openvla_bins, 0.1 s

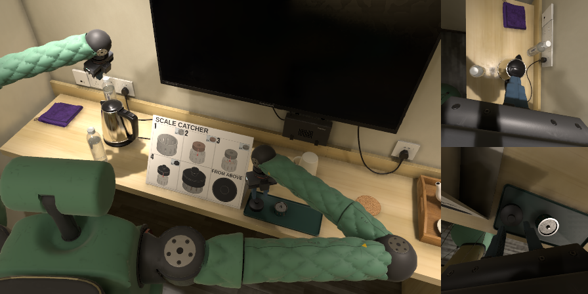R 152 184 1403, 1 71 70, 98 -16 15, 36. L -476 -278 1422, -28 37 88, 51 -72 47, 0. Base. Camera 1205, 0 -71 -70

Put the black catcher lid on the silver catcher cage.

127 131 132 128 128 128 83 128 128 128 128 128 128 0 128 128 128
